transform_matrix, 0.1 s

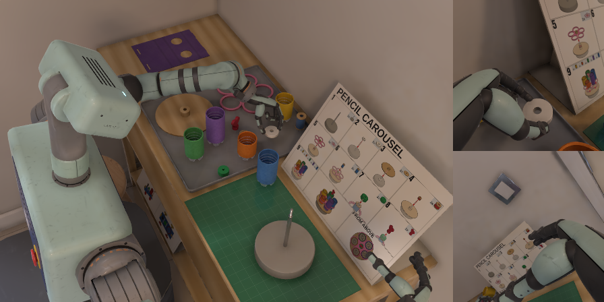R 495 -402 367, 24 97 -7, 90 -25 -37, 81, tips 13 -10 103, 18 89 104, 3 90 105. L 622 185 75, -10 -60 -80, -99 16 0, 23, tips 13 -14 104, 13 -62 105, 5 -37 55. Base. Camera 49 -641 1116, 30 58 -75, 89 -45 1
right matrix: 0.372 0.896 0.243 0.495 -0.031 -0.250 0.968 -0.402 0.928 -0.368 -0.065 0.367; gripper: 0.081; thumb: 0.013 -0.010 0.103; index: 0.018 0.089 0.104; middle: 0.003 0.090 0.105
left matrix: -0.123 -0.988 -0.096 0.622 -0.787 0.156 -0.596 0.185 0.604 0.002 -0.797 0.075; gripper: 0.023; thumb: 0.013 -0.014 0.104; index: 0.013 -0.062 0.105; middle: 0.005 -0.037 0.055
base: 0.000 0.000 0.000

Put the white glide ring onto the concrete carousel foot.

right matrix: 0.372 0.896 0.243 0.495 -0.031 -0.250 0.968 -0.402 0.928 -0.368 -0.066 0.367
left matrix: -0.123 -0.989 -0.086 0.629 -0.787 0.150 -0.598 0.177 0.605 -0.006 -0.797 0.119; gripper: 0.008; thumb: 0.014 -0.028 0.102; index: 0.015 -0.048 0.102; middle: 0.005 -0.037 0.054
